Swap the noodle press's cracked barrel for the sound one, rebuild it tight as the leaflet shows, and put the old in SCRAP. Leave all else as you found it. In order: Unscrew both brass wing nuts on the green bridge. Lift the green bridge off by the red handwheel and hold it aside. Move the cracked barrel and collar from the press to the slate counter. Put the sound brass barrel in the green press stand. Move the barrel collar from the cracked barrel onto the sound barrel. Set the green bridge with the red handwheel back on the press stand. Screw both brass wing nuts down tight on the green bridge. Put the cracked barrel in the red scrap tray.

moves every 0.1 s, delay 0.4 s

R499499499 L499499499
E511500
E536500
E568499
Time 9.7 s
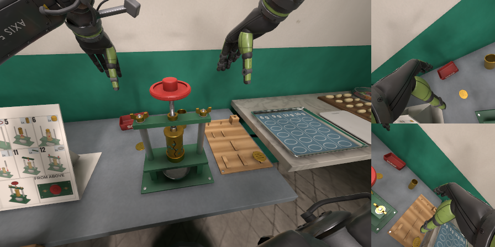C539 R531525344499600500464500593096t515488623i521606624m504606625r487607622l472604602e597496275 L443533353500600500535500406096t515512623i521394624m504394625r487393622l472396602e407518276 E480538

R499498498 E593499
L499499498 E600498
E584499
E553499
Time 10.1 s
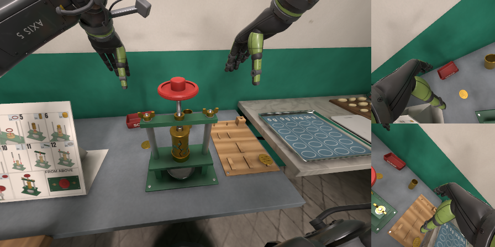C539 R544525339499600500476500597096t515488623i521606624m504606625r487607622l472604602e602496263 L459533359500600500523500403096t515512623i521394624m504394625r487393622l472396602e414518287 E487538

hold
hold
hold
hold
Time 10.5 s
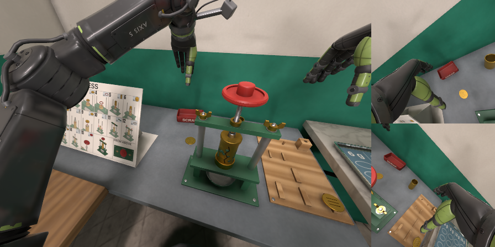C538 R582525313499600500515500599096t515488623i521606624m504606625r487607622l472604602e607496221 L511533364500600500484500401096t515512623i521394624m504394625r487393622l472396602e441518314 E509538

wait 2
Lt501500500i500499500
Lt520488503i501493497m500496500r500499500
Lt550458495i502483492m500486497r499491497l499498499
Lt558429477i504469479m500466488r498484494l495492495
Lt533412458i505470478m500466485r496471483l491486489
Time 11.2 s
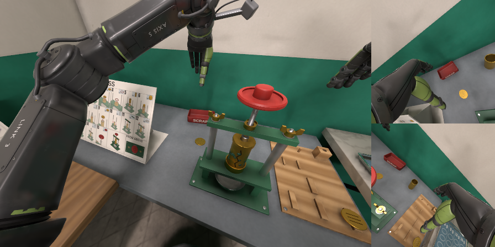C538 R584525312499600500517500599096t515488623i521606624m504606625r487607622l472604602e606496219 L513533363500600500482500402096t515512623i521394624m504394625r487393622l472396602e443518315 E510538

Lt494423456m500472482l491486486
Lt478452471m501485487r498485489
Lt483480489i500498498l497496495
Lt496500502i496512511m500508507r499501501
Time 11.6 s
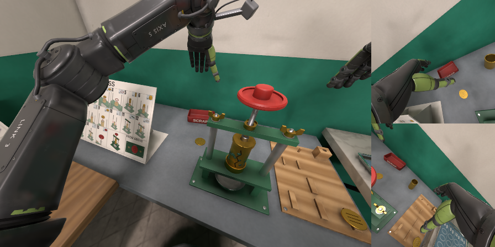C538 R584525312499600500517500599096t515488623i521606624m504606625r487607622l472604602e606496219 L513533363500600500482500402054t580430594i526364605m504358613r484369610l465385595e443518315 E510538

Lt496515510i490543526m499547523r500525514l499508506
Lt488528513i491572525m500592505r504575510l505544514
Lt474539506i496572513m502592466r507593474l514574492
Lt465542493m502557449r506567448l514566464
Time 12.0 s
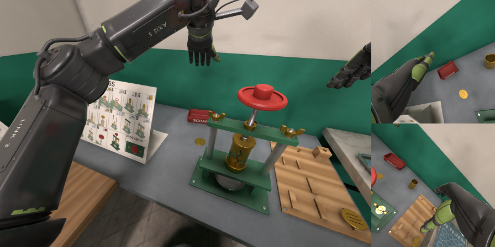C538 R584525312499600500517500599096t515488623i521606624m504606625r487607622l472604602e606496219 L513533363500600500482500402026t561401578i524366607m504354609r483362605l462382591e443518315 E510538

Lt469542492i501527496r503525458l518530455
Lt473541491i500515497l506505475
Lt474540491i499512497r500500494
Rt501500500i500501500 Lt475540490l500500498
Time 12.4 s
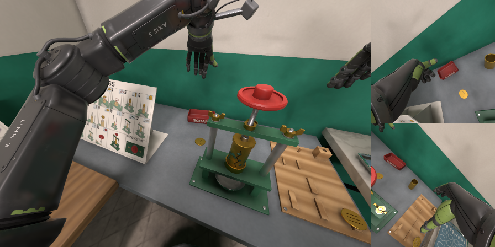C538 R584525312499600500517500599096t515488623i521606624m504606625r487607622l472604602e606496219 L513533363500600500482500402000t551413591i516436628m506455581r490460577l476459576e443518315 E510538

Rt520512503i501507497m500504500r500501500 Lt475541490i499509498
Rt550542495i502517492m500514497r499509497l499502499 Lt487543485i498507498l500500499
Rt558571477i504532479m500534488r498516493l495508495 Lt489534494i498503499
Rt534588458i505530478m500534485r496530483l491514489 Lt493513500
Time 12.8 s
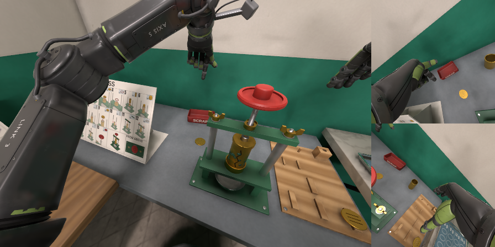C538 R584525312499600500517500599096t515488623i521606624m504606625r487607622l472604602e606496219 L513533363500600500482500402000t540411597i516443627m506457575r490460567l478461561e443518315 E510538

Rt494577456m501528482r497523485l491514486 Lt495506499
Rt478548472m501514487r497519484 Lt498502499i498502499
Rt483519489i500501498m500506494l497504495 Lt498501499i499501499
Rt497499502i496488511m499492507r499503497 Lt498500499
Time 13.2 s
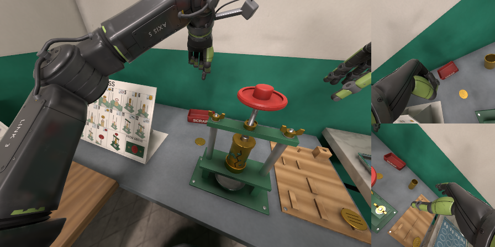C538 R584525312499600500517500599054t580571593i526637605m504642613r484632610l465615595e606496219 L513533363500600500482500402000t525455581i517450625m506457575r490460567l478461560e443518315 E510538

Rt496485510i490458525m499450522r500477515l499492506 Li499501500
Rt488472513i491430524m500407503r504425516l505456514 Lt499500500i499500500
Rt475461506i496430511m502408463r507403480l514426492
Rt469459495i500452499m503446453r507427453l514434464 Lt499500500
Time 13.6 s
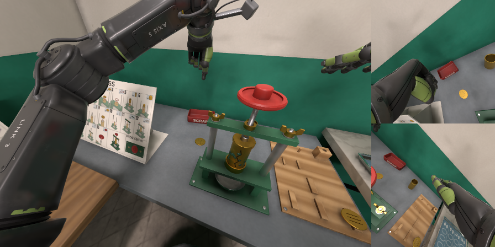C538 R584525312499600500517500599027t560601576i525636605m504649606r482643599l462619590e606496219 L513533363500600500482500402000t523456580i517451624m506457575r490460567l478461560e443518315 E510538

Rl518470455 Li500502500
Rt487483497i500496499m501498491l506495475 Li500503499
Rt493495498i500498499m500500494r500499493 Li500502500
Rt497498498m500500496r500501495l500500498 L498499498i500499500
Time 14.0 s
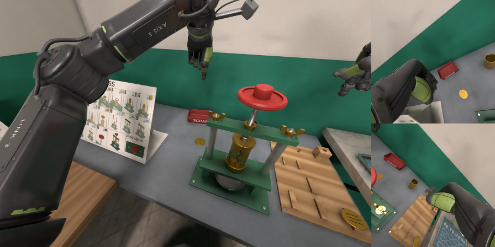C538 R584525312499600500517500599000t536562586i517555627m506545586r489544589l472543586e606496219 L513533363500600500482500402000t522456580i517452624m506457575r490460567l478461560e443518315 E510538

Rt498498498i500497499 L494499491501502498500
Ri500499500l500500499 L489499483501504496500
Rt499499500 L482499474501505494500i500498501
L477500466501507493500i500498501
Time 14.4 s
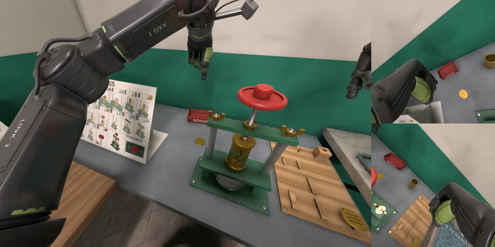C538 R584525312499600500517500599000t522546581i517549625m506544575r490539568l478539561e606496219 L513533363500600500482500402000t522456580i517454624m506457575r490460567l478461560e443518315 E510538

L474500461502509492500
L473499458502509491500
L473499457501509491500
L474500458501509491500
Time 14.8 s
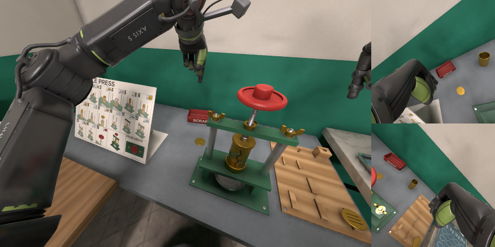C538 R584525312499600500517500599000t521544580i517548625m506544574r490540566l478539560e606496219 L507533353508600502475504403000t521457580i518453624m506457575r490460567l478461560e429521315 E510538

L476500461501509492500
L478500466501508493500
L484499474501506494500
L489499483500504496500
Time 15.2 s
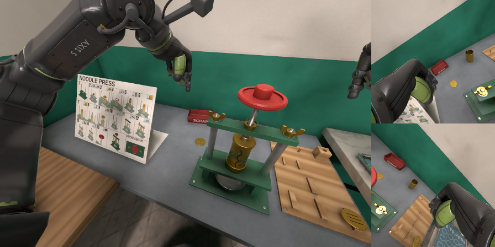C538 R584525312499600500517500599000t521544580i517548625m506544574r490540566l478539560e607496219 L496533335522597504463512408000t521456580i518453624m506457575r490460567l478461560e409527311 E510538

L495499492
hold
hold
hold
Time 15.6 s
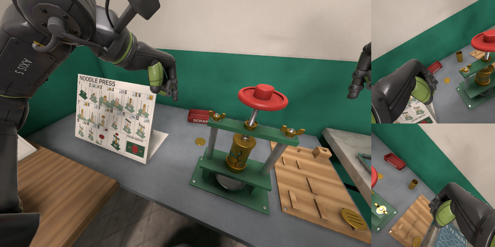C538 R584525312499600500517500599000t521544580i517548625m506544574r490540566l478539560e607496219 L489533324531595504457518412000t521456580i518453624m506457575r490460567l478461560e398532305 E510538

hold
hold
L499499499
hold
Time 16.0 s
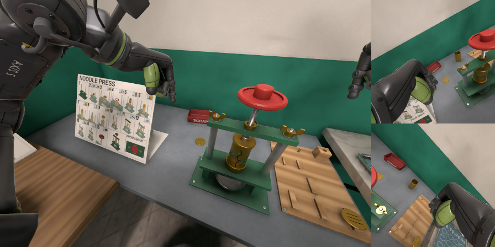C538 R584525312499600500517500599000t521544580i517548625m506544574r490540566l478539560e607496219 L489533323531595503456517412000t521456580i518453624m506457575r490460567l478461560e397533305 E510538

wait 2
B499498494
B497492479
B495486462
B494482454
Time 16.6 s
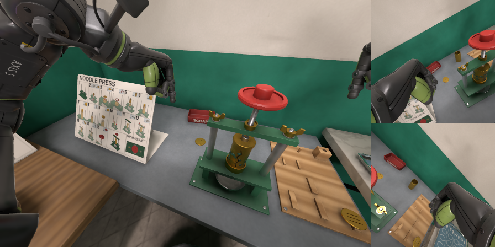C538 R584525312499600500517500599000t521544580i517548625m506544574r490540566l478539560e607496219 L489533323531595503456517412000t521456580i518453624m506457575r490460567l478461560e397532305 E510538

B494483457
B496488470
hold
hold
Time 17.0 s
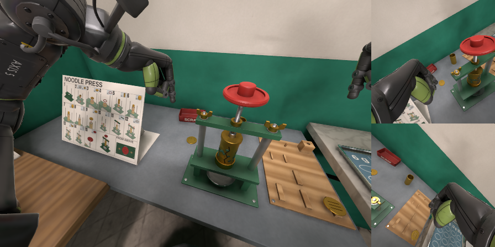C538 R584525312500600500517500599000t521544580i517548625m506544574r490540566l478539560e607496218 L489533323531595503456517412000t521456580i518453624m506457575r490460567l478461560e398532305 E510538

hold
hold
hold
hold
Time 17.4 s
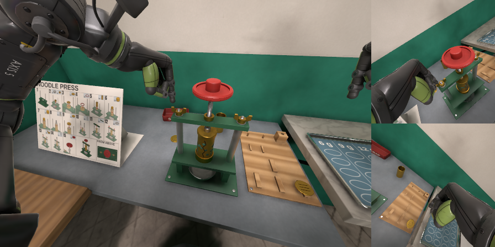C538 R583525312499600501517500599000t521544580i517548625m506544574r490540566l478539560e606496219 L488533323531595503456517412000t521456580i518453624m506457575r490460567l478461560e396533305 E510538

hold
hold
hold
hold
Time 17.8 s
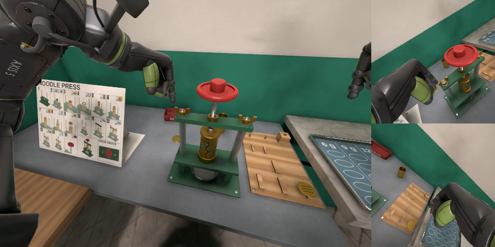C538 R584525312499600500517500599000t521544580i517548625m506544574r490540566l478539560e607496219 L489533323531595503456517412000t521456580i518453624m506457575r490460567l478461560e397532305 E510538

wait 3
R501499499
R504498497500501500500
R508497493501502500500
R512497490501502501500
R516498488501503501500
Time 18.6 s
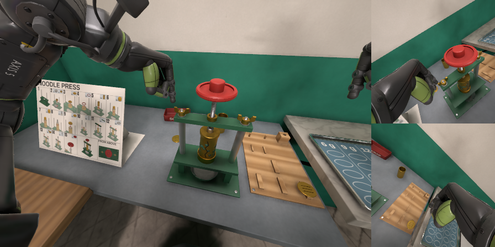C538 R584525312499600500517500599000t521544580i517548625m506544574r490540566l478539560e607496219 L489533323531595503456517412000t521456580i518453624m506457575r490460567l478461560e397532305 E510538

R519498485501504501500
R520498482501504501500e507512482
R522500480501504501500e507514480
R523502478501504502500e510519481
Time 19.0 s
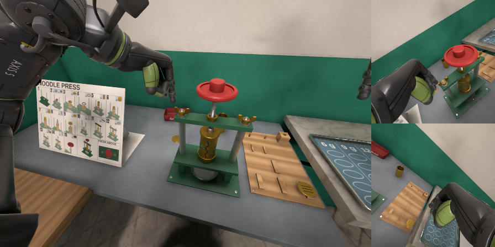C538 R588524308498600501519499598000t521544580i517548625m506544574r490540566l478539560e609499215 L489533323531595503456517412000t521456580i518453624m506457575r490460567l478461560e397532305 E510538

R523504478501504503500e512523482
R522506478501503503500e512525483
R520509478500502503500e512528485
R517512479500501504500e513531488
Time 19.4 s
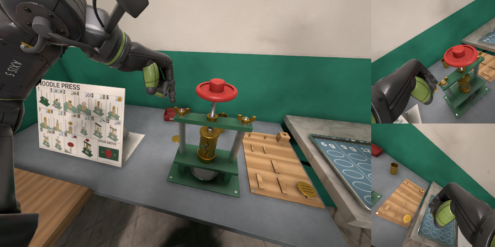C538 R597524301497600503525497597000t521544580i517548625m506544574r490540566l478539560e613506206 L489533323531595503456517412000t521456580i518453624m506457575r490460567l478461560e397533305 E510538

R515514481500500504500
R511515485499499504500
R507517488499497503500
R503517492499495502500e512533506
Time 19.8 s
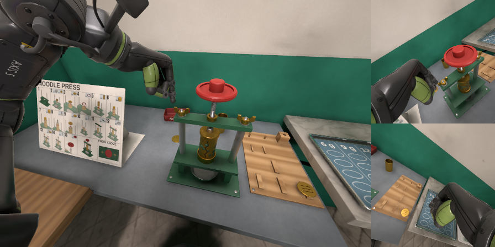C538 R607529290490599505529498596000t521544580i517548625m506544574r490540566l478539560e619519200 L489533323531595503456517412000t521456580i518453624m506457575r490460567l478461560e397533305 E510538

R499516496499494502500e512532512
R495515499499493501500e511530517
R491513502499492499500e510526521
R488511505498490497500e509522526
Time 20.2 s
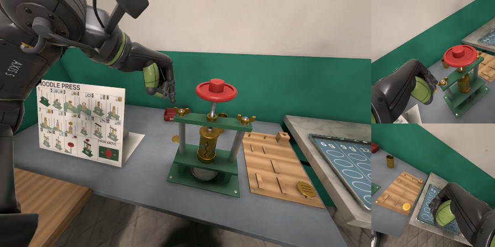C538 R610535285485599505526499597000t521544580i517548625m506544574r490540566l478539560e625535200 L489533323531595503456517412000t521456580i518453624m506457575r490460567l478461560e397533305 E510538

R485507507498490496500e508518530
R483504508499490495500e506515533
R482499512501490494500e504509535 Le500500500
R480492521503493496500e502503540
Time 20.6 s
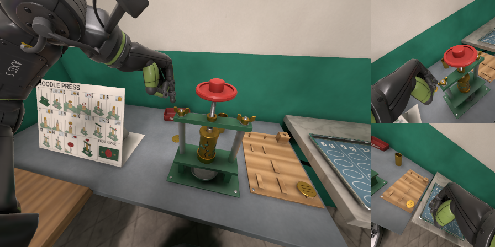C538 R607542285485599501512501599000t521544580i517548625m506544574r490540566l478539560e629546208 L489533323531595503456517412000t521456580i518453624m506457575r490460567l478461560e397532305 E510538

R474484534506498502500e500499547 Le499499499
R469480541508501506500e497497548
R466478540509502507500e493492547
R464476536509502507500e491491543
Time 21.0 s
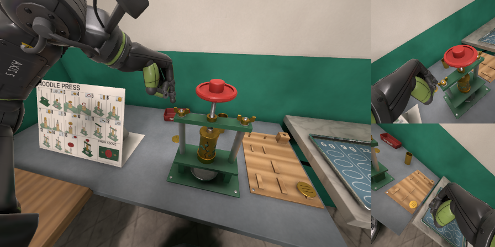C538 R600543290492600501499499600000t521544580i517548625m506544574r490540566l478539560e631551224 L489534323531595503456517412000t521456580i518453624m506457575r490460567l478461560e397533305 E510538

R462478529508501506500e490487535
R456490516505500505500e491489526
R452503503503499504500e493494518
R453511496502497503500e495495511
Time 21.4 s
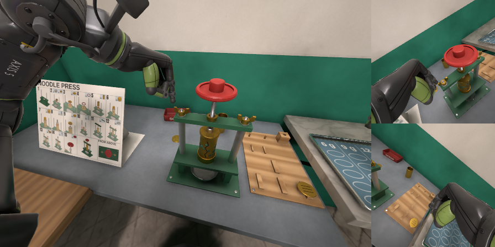C538 R587534306484598511501489599000t521544580i517548625m506544574r490540566l478538560e629548245 L489533323531595503456517412000t521456580i518453624m506457575r490460567l478461560e397532305 E510538

R459511493501497503500e496496509
R467510492500497503500e495496509
R474509493e497496506
R481507495500498501500
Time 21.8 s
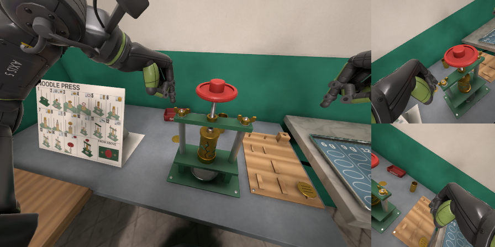C538 R568532312478596517502483598000t521544580i517548625m506544574r490540566l478538560e626544253 L489533323531595503456517412000t521456580i518453624m506457575r490460567l478461560e397532305 E510538

R489505496500499501500
R495502497
hold
hold
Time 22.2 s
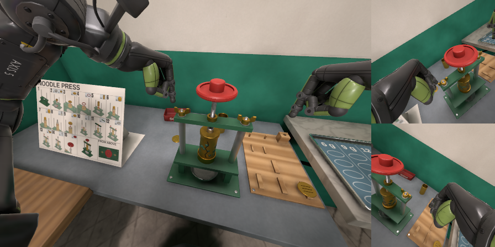C538 R554537309475595517499483598000t521544580i517548625m506544574r490540566l478539560e624542257 L489533323531595503456517412000t521456580i518453624m506457575r490460567l478461560e397532305 E510538

hold
hold
hold
R499498499
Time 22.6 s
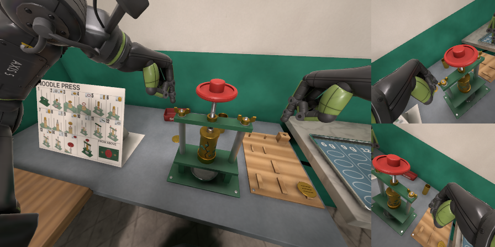C538 R552538308474595516498483598000t521544580i517548625m506544574r490540566l478539560e624542257 L489533323531595503456517412000t521456580i518453624m506457575r490460567l478461560e397532305 E510538

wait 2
R500499500
hold
R499499500 L501500500
R491499504 L507502504
R483499510 L512506509500501500500
R473498517500499500500 L514510511
R467498521 L512512509
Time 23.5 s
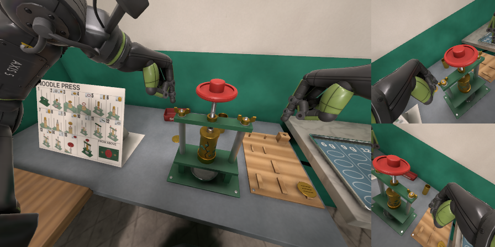C538 R552537308474595516498483598000t521544580i517548625m506544574r490540566l478539560e624542257 L489534323531595503456517412000t521456580i518453624m506457575r490460567l478461560e397532305 E510538

R469501518 L507514504
R477505512 L502513500
R488509505 L499508498
R495512500 L498501498
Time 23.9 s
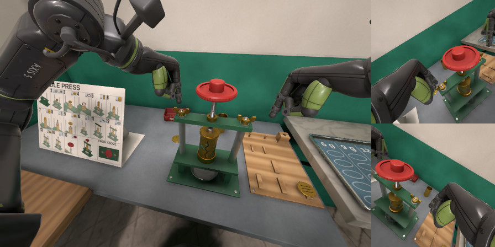C538 R543537314474595516497483598000t521544580i517548625m506544574r490540566l478539560e617539269 L494537327531595503455517412000t521456580i518453624m506457575r490460567l478461560e401534308 E510538

R492509497 L492499498
R485503495 L485499497
R483499490 L484499491
R488498485 L489498485
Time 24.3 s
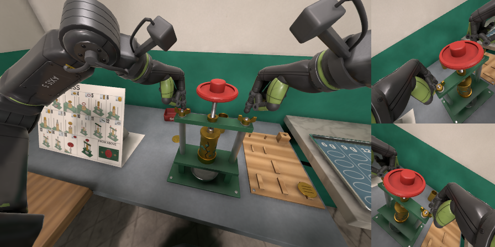C538 R535540318474595516497483599000t521544580i517548625m506544574r490540566l478539560e613540274 L495542327531595503455517412000t521456580i518453624m506457575r490460567l478461560e401536308 E510538

R498498482 L498498482
R506499482e508497490 L507499481i500502499
R513499486i501496499 L514498484i500503499
R519499491 L519498488i500503499
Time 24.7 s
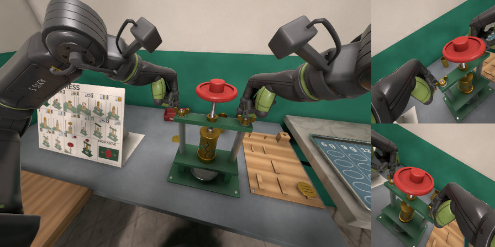C538 R530542316474595516497483598000t521544580i517550625m506544574r490540566l478539560e610538277 L490542325531595503456517412000t521456580i517451625m506457575r490460567l478461560e396537304 E510538

R522499499i501496499 L521499497
R522499506i500497499 L520499505
R516499513 L514499512
R508500517 L506500516
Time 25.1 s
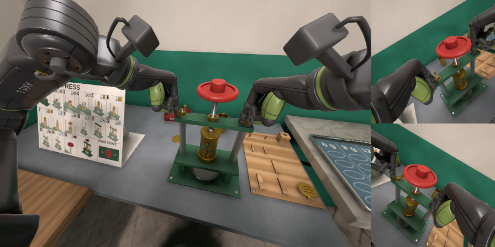C538 R534542310474595516497482598000t521544580i518549625m506544574r490540566l478539560e615538272 L494541318531595503456517412000t521456580i517454624m506457575r490460567l478461560e400534307 E510538

R497500517 L496500518
R488499515i499502501 L488500517
R482499510i499503501 L482499512i499497501
R479499503i499504501 L479499505i499496501
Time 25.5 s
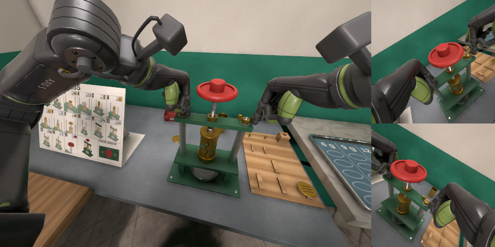C538 R539542314474595516497483598000t521544580i518544623m506544574r490540566l478539560e617541269 L499541322531595503455517412000t521457580i518456623m506457575r490460567l478461560e404534310 E510538

R479499494 L480499496i499496501
R482499487i499503501 L483499489
R490498482i499503501 L491499483i499496501
R499498480i499504501 L500498480
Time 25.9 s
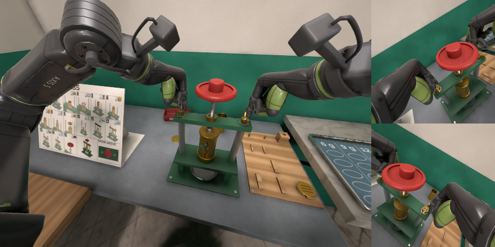C538 R534542318474595516497483598000t521544580i518545623m506544574r490540566l478539560e612539275 L494541327531595503455517412000t521457580i517454624m506457575r490460567l478461560e399536307 E510538

R510499483i499501500 L510498481
R517499488 L517498486
R520499495 L520499493
R521499502 L521499500i499498500
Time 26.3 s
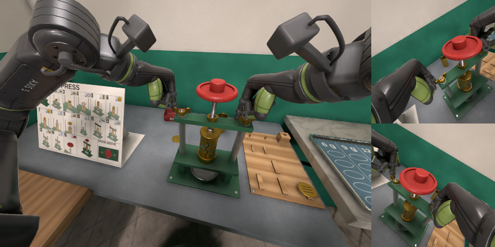C538 R529542312474595516497483598000t521544580i517550625m506544574r490540566l478539560e611537276 L490541321531595503456517412000t521456580i517450625m506457575r490460567l478461560e396536304 E510538

R519499509i499502501 L518499508
R513500515i499503501 L512499514i499496501
R503500518 L501500518
R494500517i499504501 L492500519
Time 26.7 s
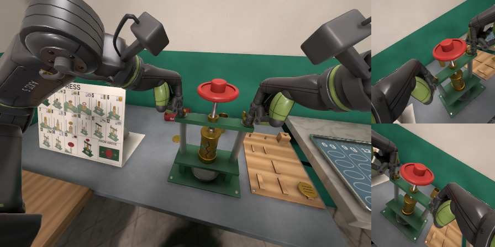C538 R536541310474595516497483598000t521544580i517546624m506544574r490540566l478539560e616539271 L497541319531595503455517412000t521456580i517454624m506457575r490460567l478461560e403533309 E510538

R485499513 L484500515e486505492
R480499507e488492513 L480499509
R479499499i499505502 L479499500i499494502
R480498491i499506502 L481499492i499494502
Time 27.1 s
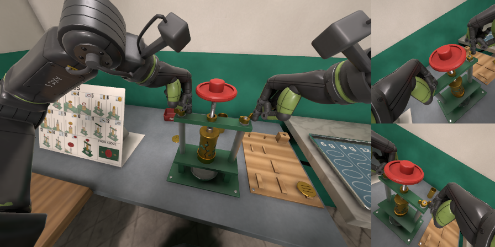C538 R539541316474595516497483598000t521544580i518546624m506544574r490540566l478539560e615541272 L498541324531595503455517412000t521457581i518455624m506457575r490460567l478461560e403535310 E510538

R487499485i499504501 L487498486
R495499481i500496499 L496498482
R505498481i501494498 L506498480i500503499
R513499484i501493498 L514498482i501505498
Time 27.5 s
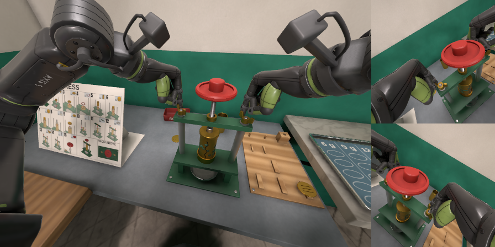C538 R531541318474595516497483598000t521544580i517552626m506544574r490540566l478539560e610537276 L491541326531595503455517412000t521457580i517450625m506457575r490460567l478461560e396536305 E510538

R520499491i501494498 L520499488i501505498
R523499497i501493498 L524499494i501506497
R523499505i500497499 L522499504i500501500
R518499512i500497499 L516499511i500500501
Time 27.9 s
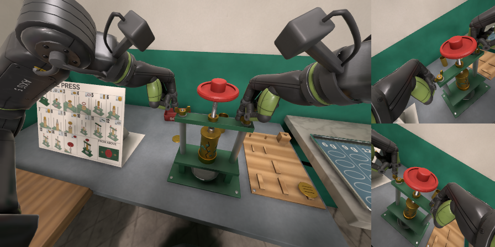C538 R531541311474595516497483598000t521544580i516552626m506544574r490540566l478539560e613537274 L491540320531595503456517412000t521456580i516447626m506457575r490460567l478461560e398534305 E510538

R508499517i499502501 L506500517i499497502
R499499518i500501500 L497500519i500499500
R489500515 L489500517i499496501
R482499510 L483500512
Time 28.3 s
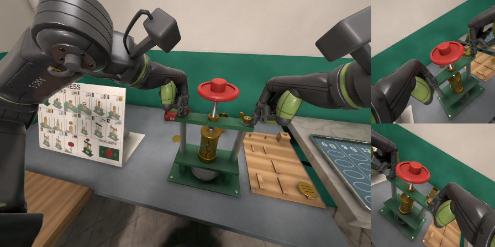C538 R538541311474595516497483598000t521544580i518544623m506544574r490540566l478539560e617540269 L498540320531595503455517412000t521456580i518455623m506457575r490460567l478461560e404532310 E510538

R479499503i499502501 L479500505i499496502
R479499496i499503501 L479499498i499497502
R482499488i499503501 L483499489i500501500
R488499482i499504501 L490499483i500501500
